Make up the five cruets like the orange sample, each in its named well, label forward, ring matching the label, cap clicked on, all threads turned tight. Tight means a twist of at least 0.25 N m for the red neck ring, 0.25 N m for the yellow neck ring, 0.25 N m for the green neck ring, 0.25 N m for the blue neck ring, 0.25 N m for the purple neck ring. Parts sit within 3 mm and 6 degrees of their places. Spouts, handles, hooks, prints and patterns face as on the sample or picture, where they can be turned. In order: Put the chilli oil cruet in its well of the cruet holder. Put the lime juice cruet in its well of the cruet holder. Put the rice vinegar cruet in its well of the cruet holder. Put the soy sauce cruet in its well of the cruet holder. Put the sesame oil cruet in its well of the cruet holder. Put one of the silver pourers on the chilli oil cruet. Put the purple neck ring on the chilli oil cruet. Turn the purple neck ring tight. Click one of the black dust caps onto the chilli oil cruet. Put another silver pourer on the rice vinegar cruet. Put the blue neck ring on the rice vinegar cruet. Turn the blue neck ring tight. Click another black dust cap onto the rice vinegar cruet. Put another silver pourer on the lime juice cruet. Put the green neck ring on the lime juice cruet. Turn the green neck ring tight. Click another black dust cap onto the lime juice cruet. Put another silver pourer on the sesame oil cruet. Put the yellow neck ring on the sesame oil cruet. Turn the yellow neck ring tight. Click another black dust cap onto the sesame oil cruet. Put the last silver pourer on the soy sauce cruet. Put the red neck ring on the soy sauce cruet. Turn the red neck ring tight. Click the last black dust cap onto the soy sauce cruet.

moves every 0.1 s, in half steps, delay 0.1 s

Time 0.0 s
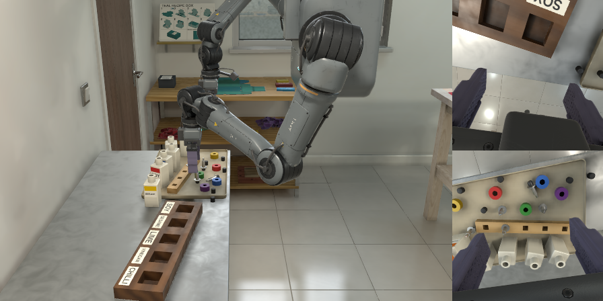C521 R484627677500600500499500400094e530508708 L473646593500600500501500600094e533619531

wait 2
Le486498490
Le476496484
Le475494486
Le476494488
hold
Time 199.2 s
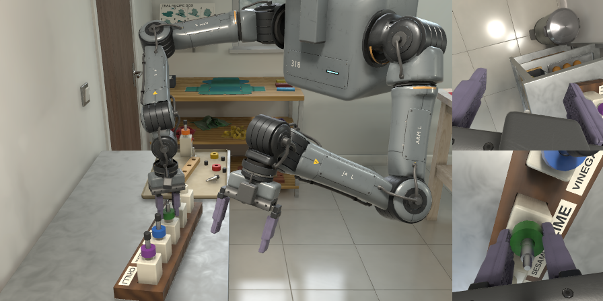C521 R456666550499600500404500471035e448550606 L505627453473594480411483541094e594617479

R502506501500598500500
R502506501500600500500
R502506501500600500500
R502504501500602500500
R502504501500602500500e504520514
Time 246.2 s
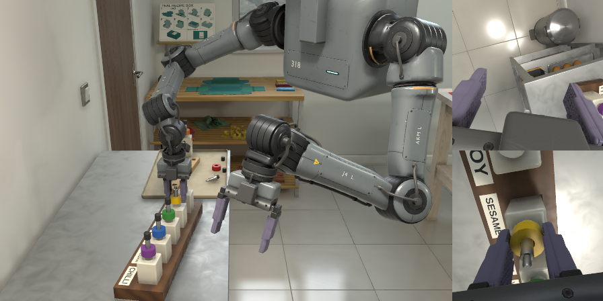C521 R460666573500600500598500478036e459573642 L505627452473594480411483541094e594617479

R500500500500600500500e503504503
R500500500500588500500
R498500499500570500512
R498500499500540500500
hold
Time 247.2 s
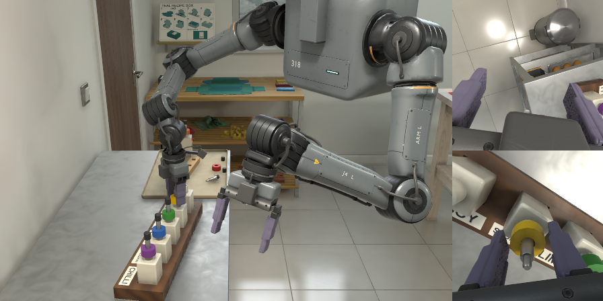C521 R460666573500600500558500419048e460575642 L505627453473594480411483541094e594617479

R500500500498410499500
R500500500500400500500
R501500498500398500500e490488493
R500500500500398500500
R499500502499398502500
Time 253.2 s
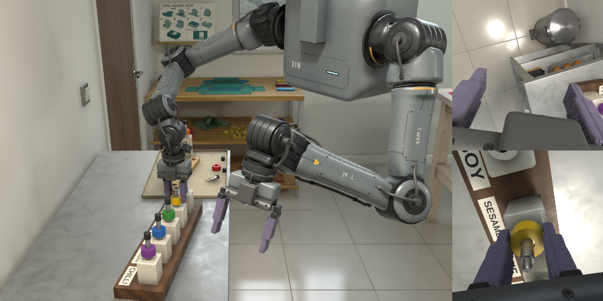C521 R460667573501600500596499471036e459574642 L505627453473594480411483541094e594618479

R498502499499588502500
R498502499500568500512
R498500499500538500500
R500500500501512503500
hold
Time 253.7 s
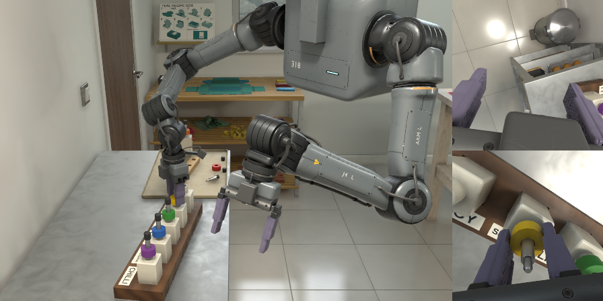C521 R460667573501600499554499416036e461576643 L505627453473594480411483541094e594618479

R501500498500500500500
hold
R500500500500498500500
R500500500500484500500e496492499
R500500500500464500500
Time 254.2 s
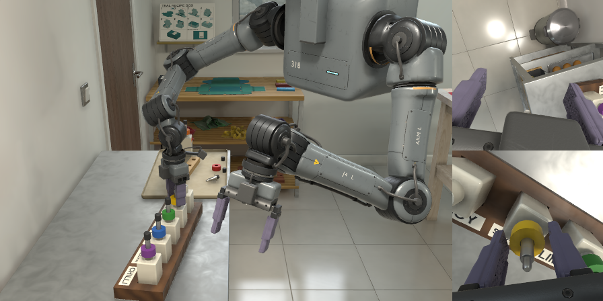C521 R460667573500600500555500417048e461576643 L505627453473594480411483541094e594618479

R498498499500434500500
R499500502500410500500
R499500502500400500500
R500500500500396500500
R502500501500396500500
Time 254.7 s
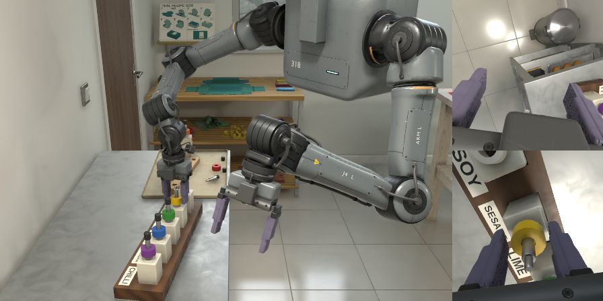C521 R459667573500600500597500477048e460574642 L505627453473594480411483541094e594617479

R500500500500398500500e491486495
R500500500500398500500
R500500500500396500500
R500500500500396500500
R500500500500398500500
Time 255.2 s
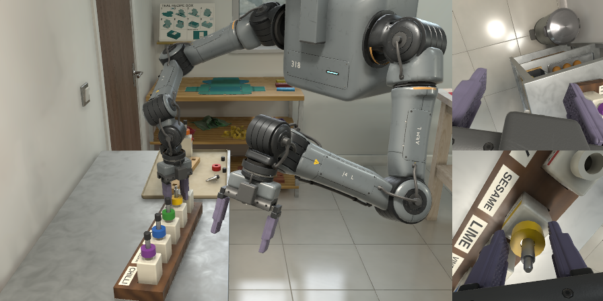C521 R460667573501600500572499569048e458571641 L505627453473594480411483541094e594617479

R500500500500398500500
R500500500500398500500e493486496
R500500500500396500500
R500500500500396500500
R500500500500396500500
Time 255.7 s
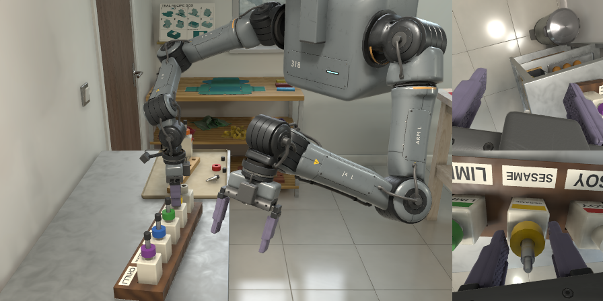C521 R459667573500600501481499598048e456568640 L505627452473594480411483541094e594617479

R500500500500398500500
R500500500500398500500
R500500500500396500500e493484496
R499498497500398500500
R500500500500398500500
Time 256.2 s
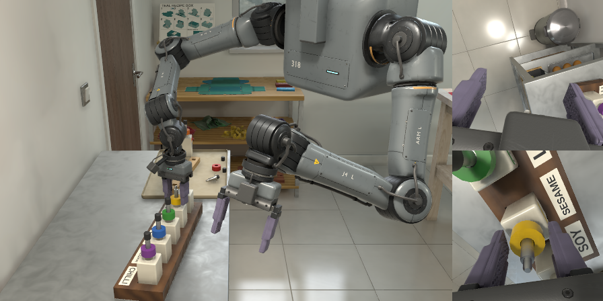C521 R459667573499600500407499538048e455566639 L505627453473594480411483541094e594617479

R502500501501396498500
R500500500500398500500
R498500499498412499500
R499500502500432500500
R500500500500462500500
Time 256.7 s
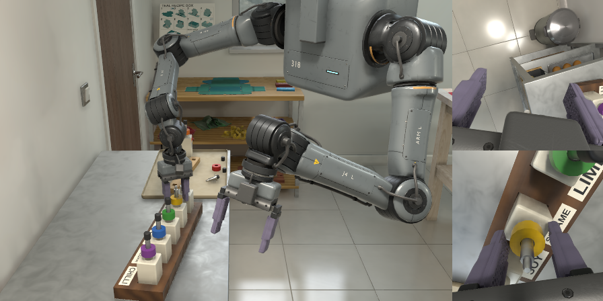C521 R460667573500600500413500450048e454563638 L505627453473594480411483541094e594617479

R501500498500486500500
hold
R500500500500500500460
R500500500500502500460
R500500500500502500460
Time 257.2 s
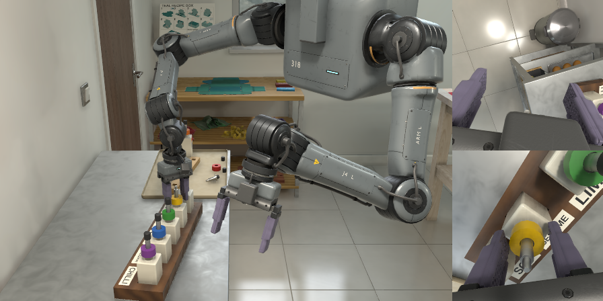C521 R459667573499600500420499441048e454563638 L505627453473594480411483541094e594617479

hold
R500500500500500500460
R500500500500500500490
R500500500500500500490
R500500500500500500490
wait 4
R500504500500516500500
R500506500500536500500
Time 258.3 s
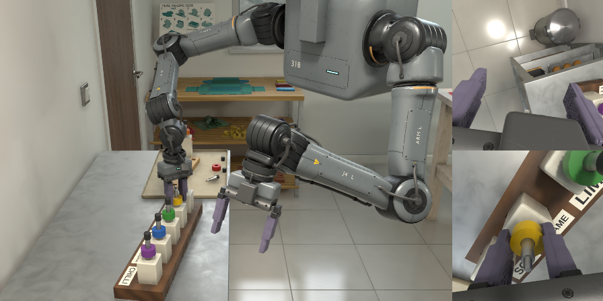C521 R460667573499600500419499441036e454563638 L505627453473594480411483541094e594617479

R500506500500566500500e501504498
R500506500500592500500
R500506500500602500500
R500506500500604500500
R500506500500606500500
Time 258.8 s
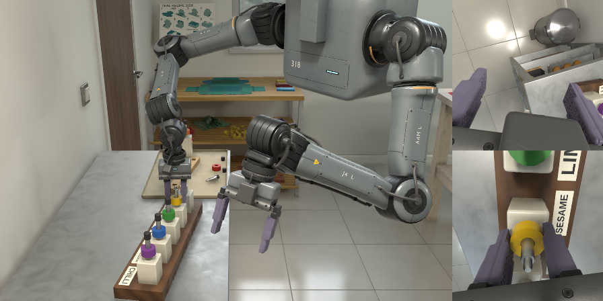C521 R460667573499600500400499503036e454564638 L505627453473594480411483541094e594617479

R498504499500608500500
R499504502500606500500
R499504502500612500500e504508501
R500502500502610501500
R500502500502608501490
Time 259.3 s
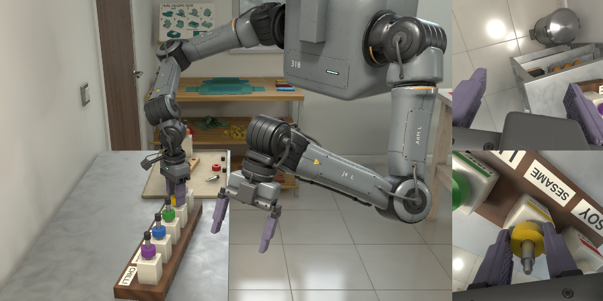C521 R460667573500600500448500585036e456567639 L505627453473594480411483541094e594617479

R500502500500608500490
R500502500500606500490
R500502500500606500490
R500500500500608500500
R501500498500606500500e503506499
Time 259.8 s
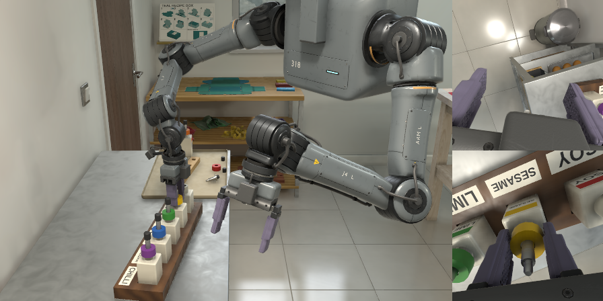C521 R459667573501600500543500590036e458571641 L505627453473594480411483541094e594617479

R498500499502608501500
R500500500500608500500
R501500498500606500500
R498500499500608500500
R498500499500606500500
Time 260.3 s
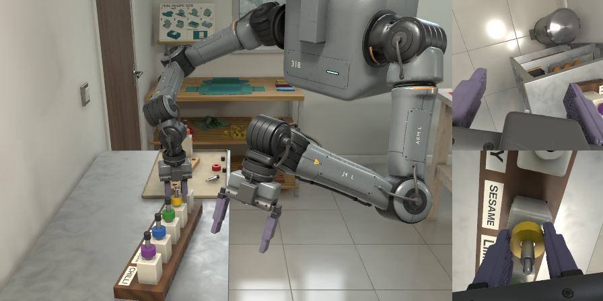C521 R460667573500600500599500513037e459573642 L505627453473594480411483541094e594617479

R498500499500606500500
R500500500500604500500e504506501
R500500500500592500500
R499500502501576498500
R502500501501544498500
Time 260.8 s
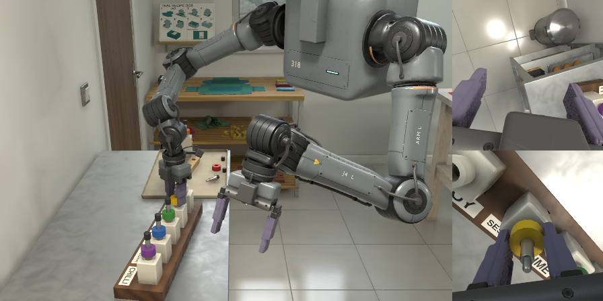C521 R459667573500600500569500428037e461576642 L505627452473594480411483541094e594617479

R500500500500516500500
hold
hold
R500500500500516500500
R500500500500534500500
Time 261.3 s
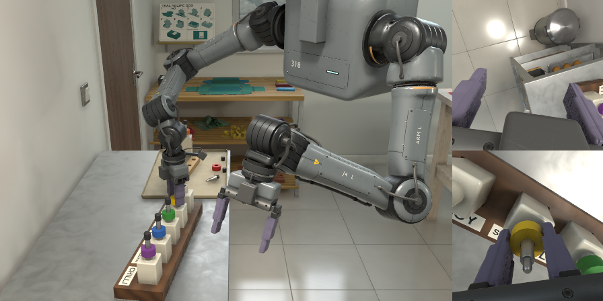C521 R460667573500600500554500416035e461576642 L505627453473594480411483541094e594617479

R500500500500550500500
R498500499500560500500
R498500499500556500500
R500500500500544500500
R500500500499526502500
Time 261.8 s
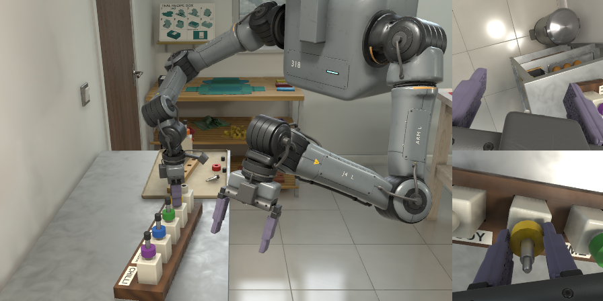C521 R459667573500600500515500401037e462578643 L505627453473594480411483541094e594617479

hold
hold
R501502498498502499515
hold
hold
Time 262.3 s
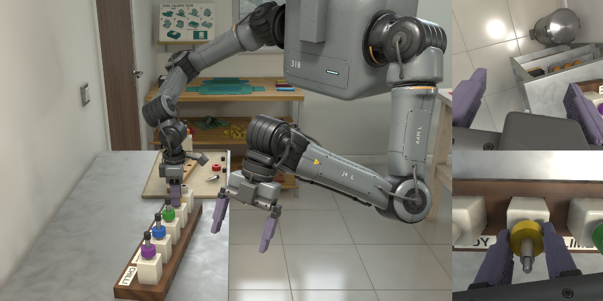C521 R459667573499600500505500400036e462578643 L505627453473594480411483541094e594617479

hold
hold
hold
hold
hold
R500464500e482466498
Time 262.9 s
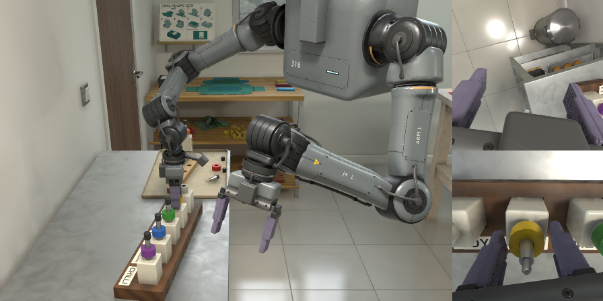C521 R459667573500600499504499400051e462578643 L505627453473594480411483541094e594617479

R499428502e479456502
R493430502e496484507
R499468502501500498500e505504506
R502494501
hold
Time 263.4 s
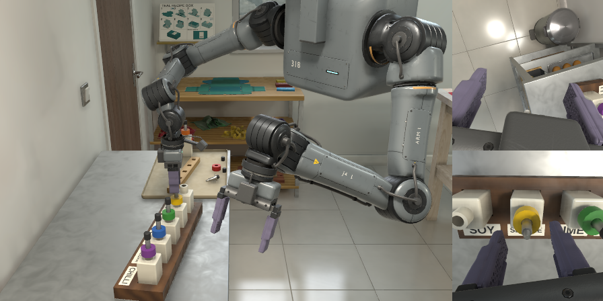C521 R459655573500600499504499400051e460573644 L505627453473594480411483541094e594617479

hold
hold
hold
R499500510502498501500
R494502532504494501500
R489504562510488501500e503476530
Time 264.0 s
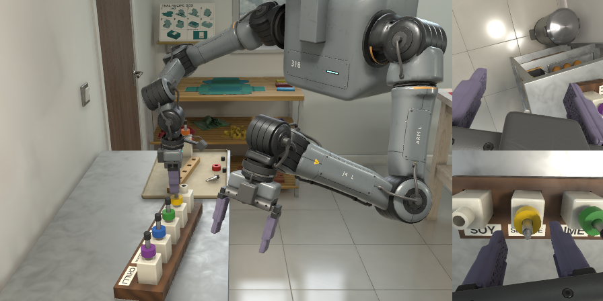C521 R459655574500600500505500400051e460573645 L505627452473594480411483541094e594617479

R486504592516482501500e505464544
R485502617519478500500e513456554
R487502663528476496500e521448567
R497500700535474494500e529442574
R511494700535474490500e535440569
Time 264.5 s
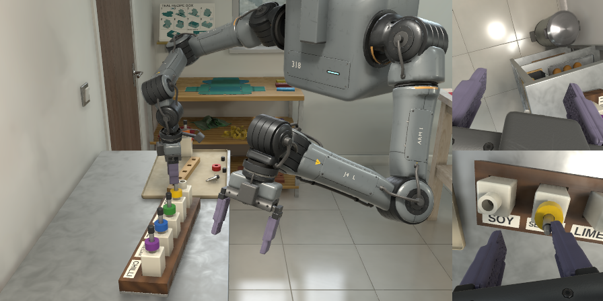C521 R455655595499600510522510403053e463563657 L505626451473594480410483541094e594617479

R523488681531474487500e541446565
R531482658526478485500e543450557
R536480641522482484500
R535480616517486484500
R532484579512490487500
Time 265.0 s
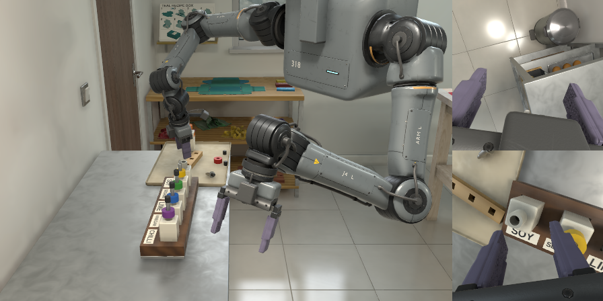C521 R461651641506594533544527415051e475547676 L505627453473594480411483542094e594617479

R523488547507494492500
R513494525
hold
hold
hold
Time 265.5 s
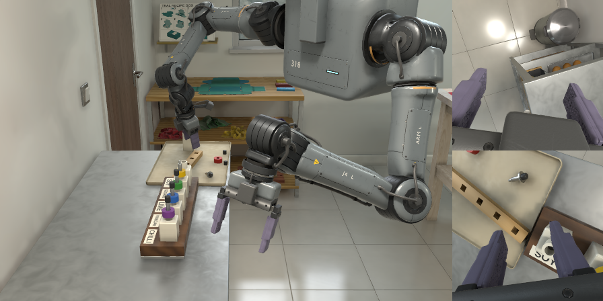C521 R467649654510592539550529419051e480542681 L505627453473594480411483541094e594617479

hold
R499500502
R501500509501502498500
R503500524499506496500
R506500542497512495500e527482521 Le498500499
R508498561495518496500e540474527
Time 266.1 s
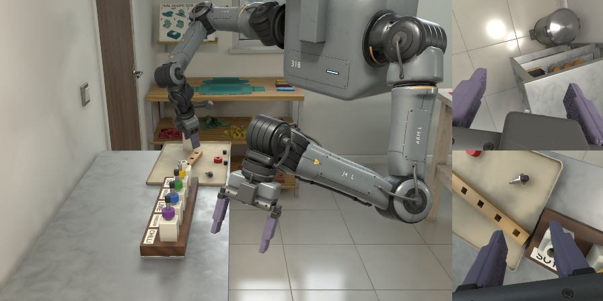C521 R467649656512591538549528418051e481541681 L505627452473594480411483541094e594617479

R512496575493522496500e553466533
R518494589490524497500e565462535
R519492594487526500500e577460536
R525490602484526503500e584460532
R530488608483526507500e592462528
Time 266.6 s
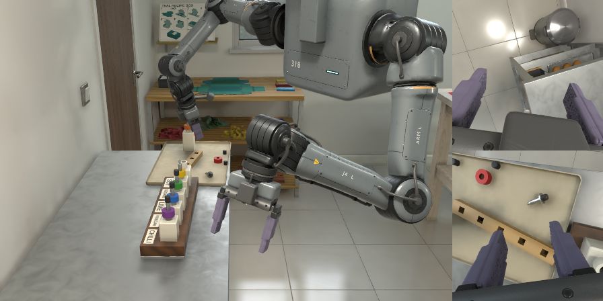C521 R471648678522594527531520407051e497532690 L505627452473594480411483541094e594617479

R535486609482524511500e597466524
R539484604483522516500e600466516
R545482600486518519500e593474510
R549480593488516519500e591480505
R548482582490512518500e580484500
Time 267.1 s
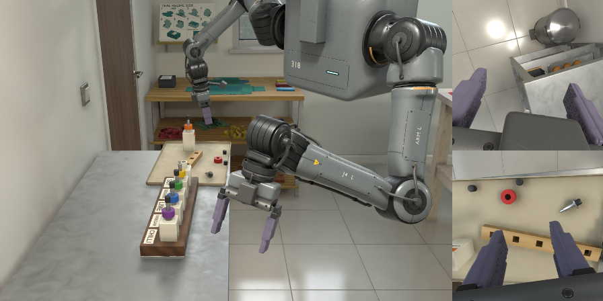C521 R481644707515599507508506401051e523523696 L505627453473594480411483541094e594617479

R546486567493508517500
R538488552496508513500
R529492536499506510500
R516496517498502506500
R505498506499500502500
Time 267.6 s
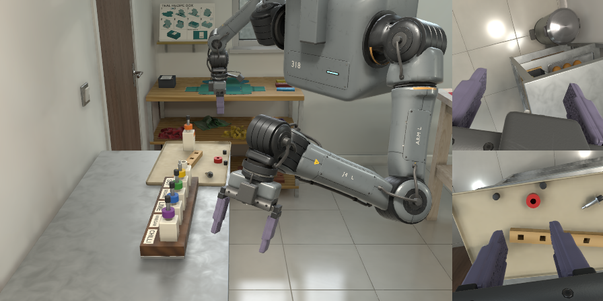C521 R492640724501600500499500400051e540520695 L505627453473594480411483541094e594618479

hold
hold
R501502503500500500477
R501518509
R501536517
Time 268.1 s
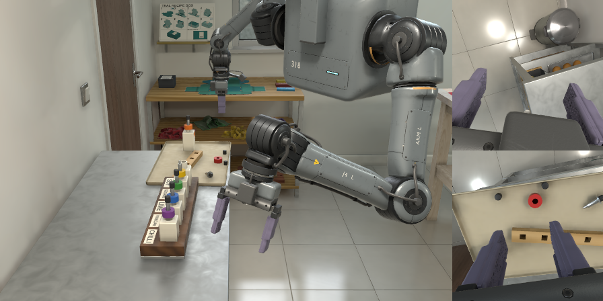C521 R493640725500600500499500400051e541520695 L505627453473594480411483541094e594618479

R500558527
R499574535
R500584540
R502584542
R502570534
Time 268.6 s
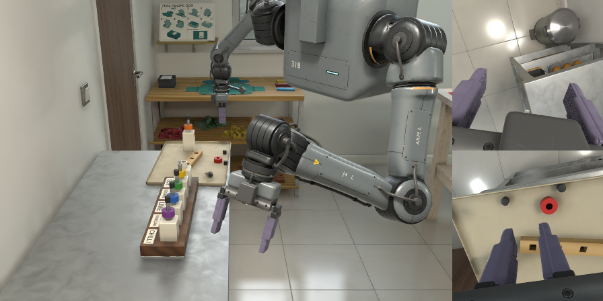C521 R493657733500600499499499400028e532533698 L505627453473594480411483541094e594618479

R501556525
R499550525e492564493
R499550525502500501500e509588490
R502556520e510604482
R503560518e490610472
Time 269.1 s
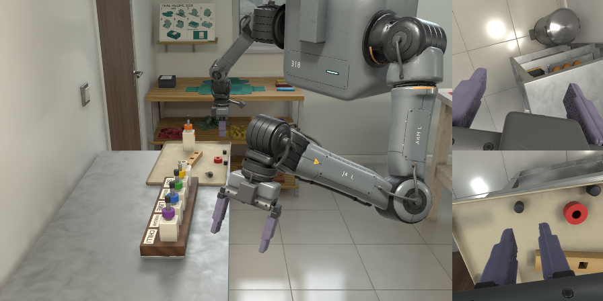C521 R493674742500600500499500400028e528553697 L505627453473594480411483541094e594617479

R498556512e471596464
R498548506e458576466
R501532503e466548475
R500512500
hold
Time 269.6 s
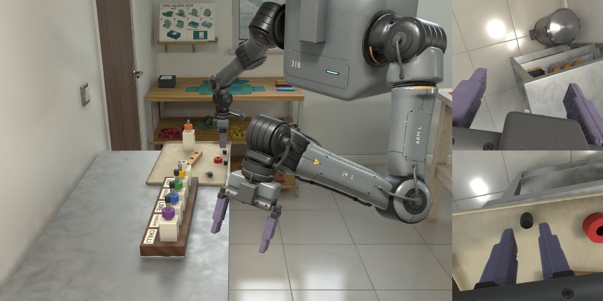C521 R493687744500600500499500400028e520576689 L505627452473594480411483541094e594617479

hold
hold
hold
R499500502e494512494
Re491518489
hold
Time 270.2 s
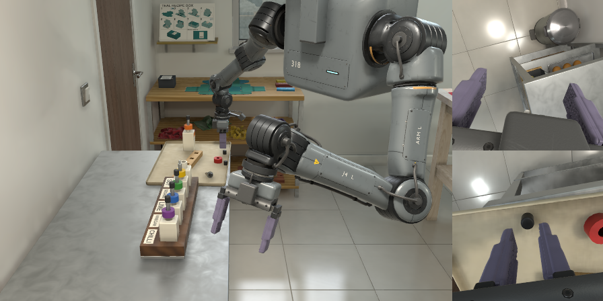C521 R493687745500600500499500400028e520577688 L505627453473594480411483541094e594617479

Re496512492
hold
Re506512495
hold
Re514514494
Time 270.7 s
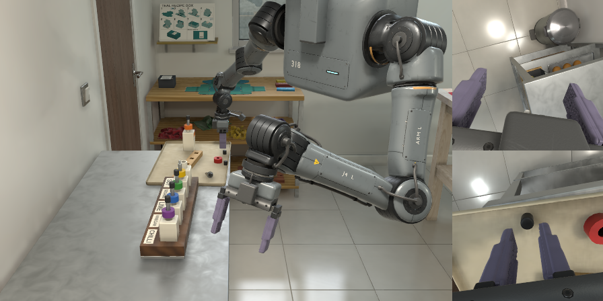C521 R493687744500600500499500400028e519581686 L505627452473594480411483541094e594617479

Re519518491
Re519518491
Re518520489
Re517524486
Re515526484
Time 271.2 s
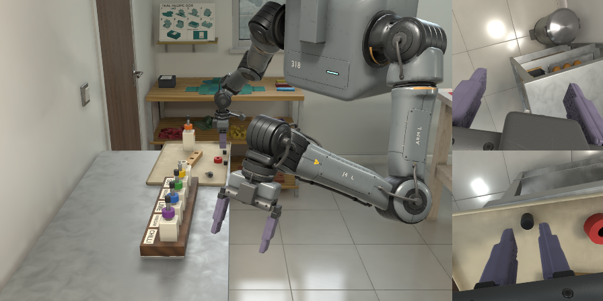C521 R493687744500600500499500400028e524585684 L505627453473594480411483541094e594617479

R502506501
R502518501e494508494
R499528502
R500538500
R501530503
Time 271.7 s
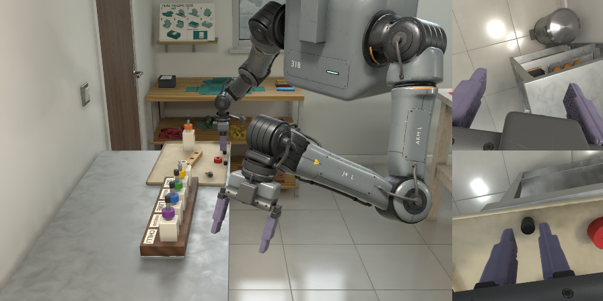C521 R493691744500600500499500400028e523589682 L505627453473594480411483541094e594617479

R499512502
hold
hold
R498500499500500500472
hold
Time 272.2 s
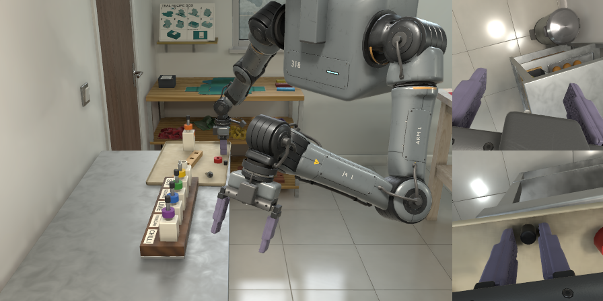C521 R494695744500600500499500400028e519587682 L505627453473594480411483541094e594617479

R500500500
hold
hold
hold
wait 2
R499482502
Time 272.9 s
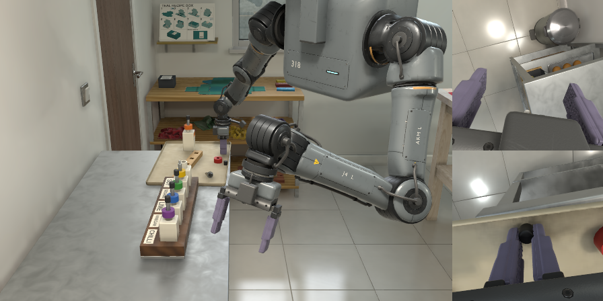C521 R494695744500600500499500400016e519587682 L505627453473594480411483541094e594617479

R499464497
R498458480500494500500
R494460458500486500500
R489468446500482500500e563510492
R485474441500480500500e559470520
